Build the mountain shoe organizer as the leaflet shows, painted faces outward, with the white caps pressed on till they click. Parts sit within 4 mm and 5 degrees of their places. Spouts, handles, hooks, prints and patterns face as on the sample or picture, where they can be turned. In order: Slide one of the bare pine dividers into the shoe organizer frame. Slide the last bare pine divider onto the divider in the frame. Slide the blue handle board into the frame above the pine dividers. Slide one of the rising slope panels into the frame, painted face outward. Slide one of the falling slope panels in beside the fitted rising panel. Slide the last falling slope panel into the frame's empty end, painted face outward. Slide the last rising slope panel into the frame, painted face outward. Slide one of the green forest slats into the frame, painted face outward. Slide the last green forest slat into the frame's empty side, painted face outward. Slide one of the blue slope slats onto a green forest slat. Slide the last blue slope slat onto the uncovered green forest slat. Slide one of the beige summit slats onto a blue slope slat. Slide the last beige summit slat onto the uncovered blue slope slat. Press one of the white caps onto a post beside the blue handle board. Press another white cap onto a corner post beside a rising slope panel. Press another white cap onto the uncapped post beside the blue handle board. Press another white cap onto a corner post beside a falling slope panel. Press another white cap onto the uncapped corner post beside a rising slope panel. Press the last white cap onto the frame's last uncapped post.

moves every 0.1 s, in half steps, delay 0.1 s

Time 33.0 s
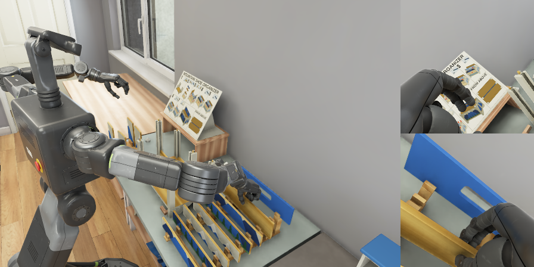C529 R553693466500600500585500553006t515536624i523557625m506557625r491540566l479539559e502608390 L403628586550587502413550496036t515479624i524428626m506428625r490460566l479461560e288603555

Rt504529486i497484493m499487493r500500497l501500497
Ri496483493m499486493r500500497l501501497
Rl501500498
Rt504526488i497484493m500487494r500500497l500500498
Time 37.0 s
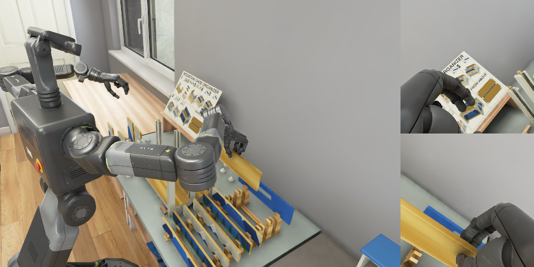C529 R535644481501600500585499553004t515537623i523556625m506557625r490543556l479538554e501594389 L403628586550587502413550496036t515479624i524428626m506428625r490460566l479461560e288603555

R411466571e511458567
R411466571
R410466570
R411466568502500501500
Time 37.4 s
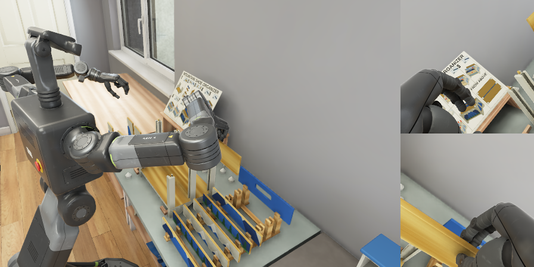C529 R517638494501600500584499553004t515538623i523556625m506557625r490543556l479538554e503587402 L403628586550587502413550496036t515479624i524428626m506428625r490460566l479461560e288603555

R411466568e496458586
R413466569e488454591
R413466569e482454594
R411472568e478462596
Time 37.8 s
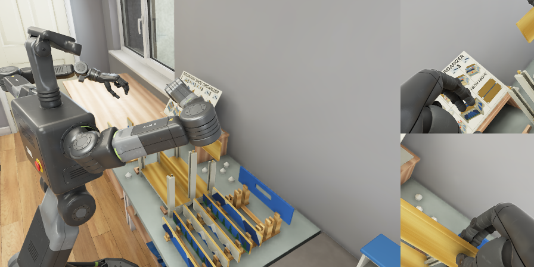C529 R500632508501600501585499553004t515538623i523556625m506557625r490543556l479538554e502579418 L403628586550587502413550496036t515479624i524428626m506428625r490460566l479461560e288603555

R411478568e472466598
R418496563503498499500e471478592
R431512554
R451520536
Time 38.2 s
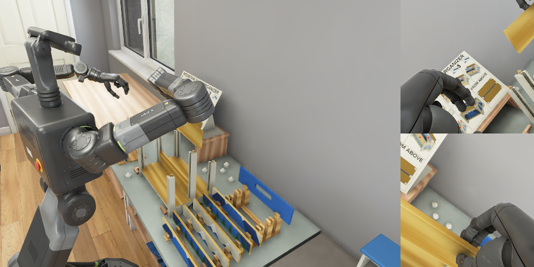C529 R483628522501600501584499554004t515538623i523556625m506557625r490543556l479538554e497572437 L403628586550587502413550496036t515479624i524428626m506428625r490460566l479461560e288603555

R472518520
R489512507
hold
hold
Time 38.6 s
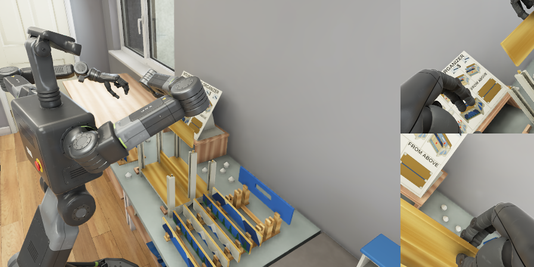C529 R475632528501600502584498554004t515538623i523556625m506557625r490543556l479538554e495573445 L403628586550587502413550496036t515479624i524428626m506428625r490460566l479461560e288603555

hold
hold
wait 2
R503498495
hold
